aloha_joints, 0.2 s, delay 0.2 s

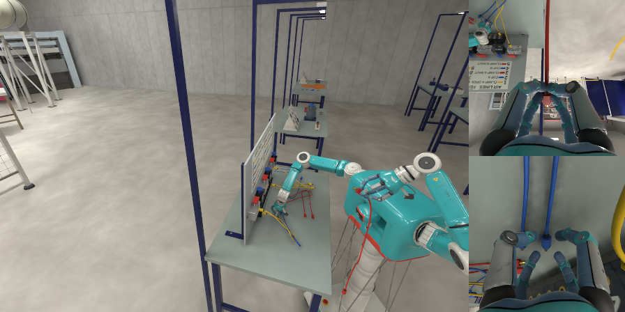R joints 69 67 -98 95 72 -62 86, 450 -427 37, 5 -24 -97, 81 -56 18, 38, tips 0 -26 122, 26 0 122, 0 26 122, -24 0 122. L joints 121 71 -47 98 109 -100 -5, 376 196 681, 60 -32 -73, -12 87 -48, 11, tips 0 8 120, 9 0 122, 0 -17 123, -16 0 123. Torso joints 484. Base. Camera 965 784 1230, -14 -86 -48, -98 18 -2
[2.110, 1.240, -0.812, 1.709, 1.899, -1.743, -0.094, 0.09, 0.000, 0.008, 0.120, 0.009, 0.000, 0.122, 0.000, -0.017, 0.123, -0.016, 0.000, 0.123, 1.199, 1.167, -1.713, 1.650, 1.265, -1.089, 1.498, 0.30, 0.000, -0.026, 0.122, 0.026, 0.000, 0.122, 0.000, 0.026, 0.122, -0.024, 0.000, 0.122, 0.484, 0.000, 0.000, 0.000]

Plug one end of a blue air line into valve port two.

[2.110, 1.239, -0.812, 1.707, 1.899, -1.743, -0.094, 0.00, 0.000, -0.016, 0.100, -0.028, 0.000, 0.085, 0.000, 0.023, 0.087, 0.023, 0.000, 0.088, 1.152, 1.124, -1.716, 1.587, 1.239, -1.052, 1.504, 0.30, 0.000, -0.026, 0.123, 0.026, 0.000, 0.123, 0.000, 0.026, 0.123, -0.026, 0.000, 0.123, 0.484, 0.000, 0.000, 0.000]
